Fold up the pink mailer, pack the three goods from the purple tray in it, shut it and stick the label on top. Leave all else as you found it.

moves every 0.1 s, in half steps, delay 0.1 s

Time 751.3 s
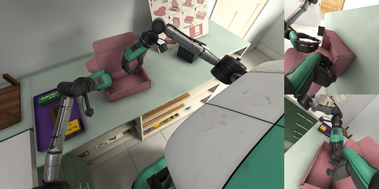C557 R489618357491600498404490473023t515528624i521566626m504566626r488566622l473568610e585605341 L449631347484588544409504458022t514472624i521435625m504435625r487434622l472433610e429619239

R584510523498510508500m500503500e586512489 L497458489446502473500t501500500
R589514523498508508500e586512481 L497460486448504474500t501501500i500499500m500499500r500499500l501498500
R587512522498508508500 L476472458462502482500t501507500i500493500m500493500r500493500l500493500
R584512523497508505500 L448490415479498492500t500512500i500488500m500488500r500489500l500488500
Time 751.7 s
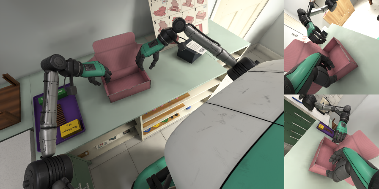C557 R507620363484599497403484480026t515526624i521568625m504568626r488568622l473570610e605607337 L446624339500599514410507458031t515476624i521430625m504430625r487430622l472427610e430610251

R557506513498506503500 L430500391489496496500t500516500i500484500m500484500r500485500l500485500
R522502502 L427502384490496497500t500517500i500483500m500483500r500483500l500485499
L428502387490498497500t500517500i500483500m500483500r500484500l501487498
L430502388489498498500t500517500i500483500m500483500r500482500l501488496
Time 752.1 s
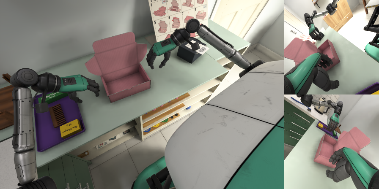C557 R512621364483598496403482482026t515526624i521568625m504568626r488568622l473570610e611608335 L433624316503600509411507456069t515495625i521411625m504411625r487411622l472410609e422611231

R501500503 L430502388489498498500t500516499i500487500m500484500r500487500l500488495e477482402
L431502389491498499500m500490500r500490499l499490495e481474403
L452502420494498499500i500496499r500494499
L481502465
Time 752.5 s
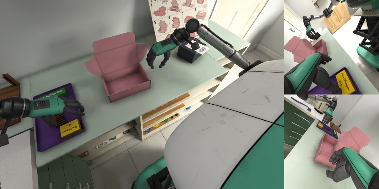C557 R513621364483598496403483482026t515526624i521568625m504568626r488568622l473570610e611608335 L421624294505600503412506454096t515511624i521397625m504395625r487396621l472398604e419607212

L496502495497500501500
hold
hold
L501500498
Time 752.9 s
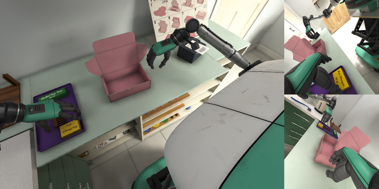C557 R513621365483598496403483482026t515526624i521568625m504568626r488568622l473570610e611608335 L421624294505600502412505454096t515511623i521398625m504395625r487395621l472398604e419607212

hold
R501500498 L501498494
R501500498
hold
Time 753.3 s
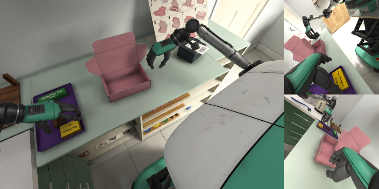C557 R513621364483598496403483482026t515526624i521568625m504568626r488568622l473570610e611608335 L421624293505600502412505454096t515511623i521398625m504395625r487395621l472398604e419607211

hold
L500502500t500497501i500499500m500501500r500501500l500501501
L495512504498500503500t500493501i500503500m500505500r500506500l500504502
L489524510497502505500
L488530512497502505500i500504500m500505500r500505500l500502501
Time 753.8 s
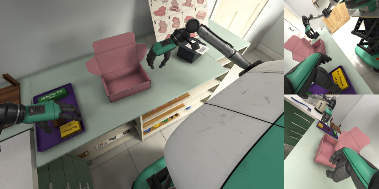C557 R513621364483599496403483482026t515526624i521568625m504568626r488568622l473570610e611608335 L419626294503600501411503454089t515504625i521401626m504399625r487400621l472401605e419607212

L490532508499502506500t500495501i500503500m500502500
L493536503t500501500i500501500m500502500l500499499
R501498498 L494540499t500501500l500499500
L493538496l500499500
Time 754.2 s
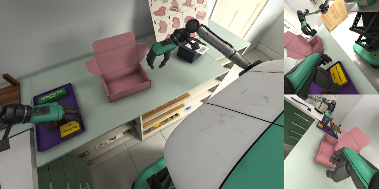C557 R513621364483599496403483482026t515526624i521568625m504568626r488568622l473570610e611608335 L418633295500600500411500455085t515503625i521403626m504402625r487402621l472402605e420609212

L491532495l500500501
L490526497
L490522497
L495512497
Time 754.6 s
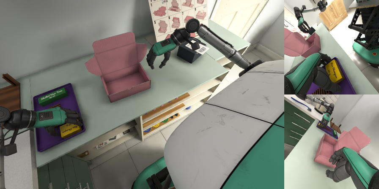C557 R513621364483599496403483482026t515526624i521568625m504568626r488568622l473570610e612608335 L416640294500600500411500455086t515504625i521403626m504402625r487402621l472402605e421611211

Ll500501501
hold
Ll501500500
Ll500499500
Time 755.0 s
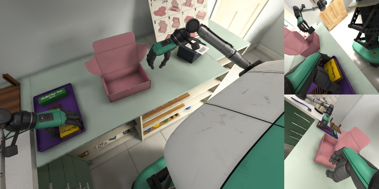C557 R513621364483599496403483482026t515526624i521568625m504568626r488568622l473570610e612608335 L415641293500600500411500455086t515504625i521402626m504402625r487402621l472402606e421611211

hold
hold
L499498502
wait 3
Lt500497500i500504500m500505500r500506500l500505502
hold
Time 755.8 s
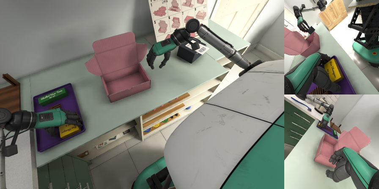C557 R513621364483599496403483482026t515526624i521568625m504568626r488568622l473570610e611608335 L415641294500600500411500455084t515503625i521404626m504404625r487403621l472405607e421611211

Li500504500m500505500r500506500l500505502
Lt500497500i500504500m500505500r500506500l500506501
Li500504500m500505500r500506500
Lt500498500i500504500m500505500r500506500l500504500
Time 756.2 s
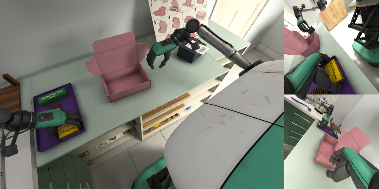C557 R513621364483599496403483482026t515526624i521568625m504568626r488568622l473570610e612608335 L415641294500600500411500455074t515499625i520410626m504410625r487411621l473414610e421611211

Lt500502500i501504500m500505500r500501500l500503500
Li501504500m500501500l500504500
Lt500501500i500504500m500499500l500504500
Li499500500m500501500l500498500
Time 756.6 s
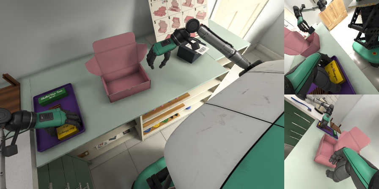C557 R513621364483599496403483482026t515526624i521568625m504568626r488568622l473570610e612608335 L415641294500600500411500455074t515502625i521413625m504413625r487413621l473419610e421611211

Lt500493501i500502500m500503500r500501500
Lt500486501i500506500m500504500r500502500
Lt501482501i500509500m500505499r500503500
hold
Li500510499m500506499r500503500l500501500
Lt500484500
Li500509500
hold
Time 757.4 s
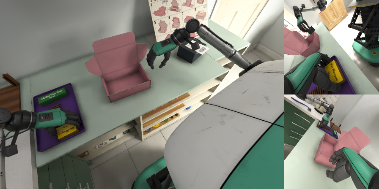C557 R513621364483599496403483482026t515526624i521568625m504568626r488568622l473570610e612608335 L415641294500600500411500455070t515499625i521414625m504414625r487414621l473417610e421611211

hold
L501470498
L503436499
L511408504
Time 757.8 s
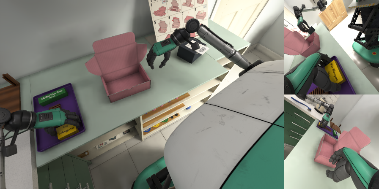C557 R513621364483599496403483482026t515526624i521568625m504568626r488568622l473570610e611608335 L415634294500600500411500455070t515499625i521414625m504414625r487414621l473417610e420609212

L525400513500502500500
L543422537
L558456567498502499500
L570478598498504499500e516496598
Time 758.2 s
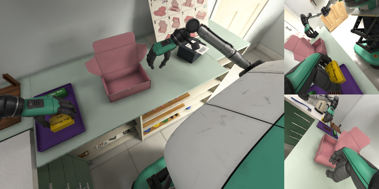C557 R513621364483599496403483482026t515526624i521568625m504568626r488568622l473570610e611608335 L424618302500600500410500456070t515499625i521414625m504414625r487414621l473417610e420607224

L579484617500504500500
L588488618502504501500
L598492610
L604498588502502501500
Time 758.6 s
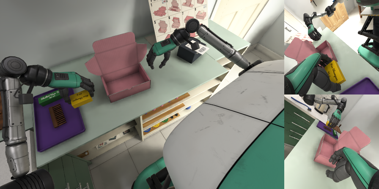C557 R513621364483599496403483482026t515526624i521568625m504568626r488568622l473570610e611608335 L441616327500600499409500459070t515499625i521414625m504414625r487414621l473417610e427605248

L609502570
L616508560503502499500
L611510552
L569508532
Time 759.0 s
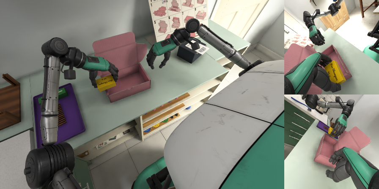C557 R513621364483599496403483482026t515526624i521568625m504568626r488568622l473570610e611608335 L465617342500600499408499460070t515499625i521414625m504414625r487414621l473417610e436605262

L524504510
Lt499484501
hold
hold
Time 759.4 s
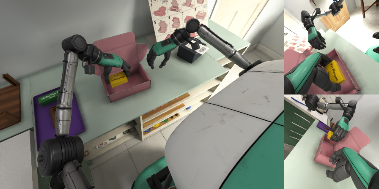C557 R513621364483599496403483482026t515526624i521568625m504568626r488568622l473570610e611608335 L468618344500600500408500460070t515499625i521414625m504414625r487414621l473417610e437606263

hold
L505534503e498510492
L507568504
L503582502
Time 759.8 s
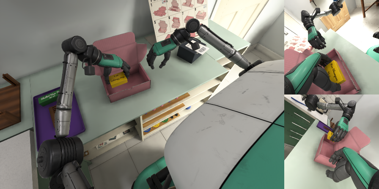C557 R513621364483598496403483482026t515526624i521568625m504568626r488568622l473570610e612608335 L469625344500600500408500460071t515499625i521414625m504414625r487414621l473417610e437608262

L502580501
L500566500
L500548500
L501526498
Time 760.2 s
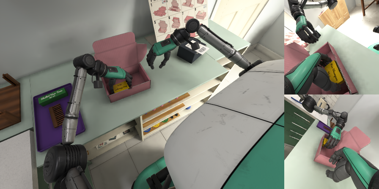C557 R513621364483599496403483482026t515526624i521568625m504568626r488568622l473570610e612608335 L469639344500600500408500460071t515499625i521414625m504414625r487414621l473417610e438615259

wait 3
Lt500492501i500504500m500503500r500501500
Lt500501500i500501500m500501500r500501500
Li500499500m500499500r500499500l500499500
Lt500501500i500498500m500498500r500498500l500498500
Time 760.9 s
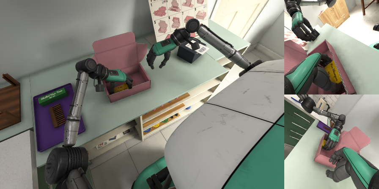C557 R513621364483599496403483482026t515526624i521568625m504568626r488568622l473570610e612608335 L469641344500600500408500460073t515502625i521413625m504414625r487414621l473416610e438615259

Lt500501500i500497500m500497500r500497500l500497500
Lt500502500i500497500m500497500r500497500l501500501
Lt500502500i500497500m500496500r500496500l500498500
L500500500i500494500m500493500r500492500l500493498
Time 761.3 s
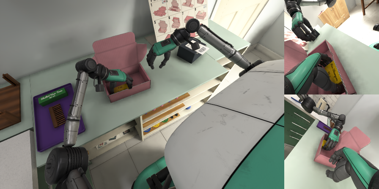C557 R513621364483599496403483482026t515526624i521568625m504568626r488568622l473570610e612608335 L469641344500600500408500460079t515504625i521410626m504410625r487410621l473413610e438615259

Li500494500l500492497
Lt500498500l500492497
Ll499494498
hold
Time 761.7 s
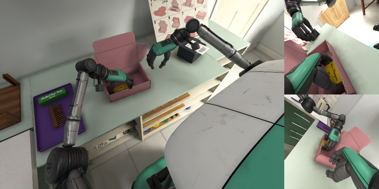C557 R513621364483599496403483482026t515526624i521568625m504568626r488568622l473570610e612608335 L469641344500600500408500460084t515503625i521404626m504404625r487404621l473406608e438615259

hold
L500466500
L500432500
L501418498
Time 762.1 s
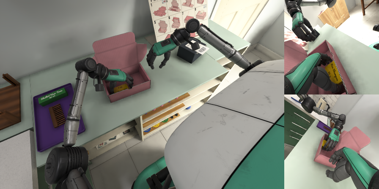C557 R513621364483599496403483482026t515526624i521568625m504568626r488568622l473570610e612608335 L469634344500600500408500460083t515502625i521404626m504404625r487404621l472403606e438613260

L498420496
L482424491
L463436485498496499500
L435460475501474494500
